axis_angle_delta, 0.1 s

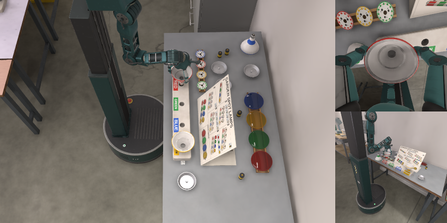R 336 -15 161, 2 2 -100, -60 -80 -3, 110, tips 0 -65 153, 54 31 153, -54 31 153. Base. Camera 349 -1113 1741, -5 47 -88, 100 5 -3

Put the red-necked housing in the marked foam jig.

position: 0.0 0.0 -1.8; rotation: -0.24 -0.97 0.10 0.3; gripper: 9.5; thumb: 0.0 1.8 0.0; index: -1.8 -1.5 -0.1; middle: 1.9 -1.6 -0.1
base: 0.0 0.0 0.0
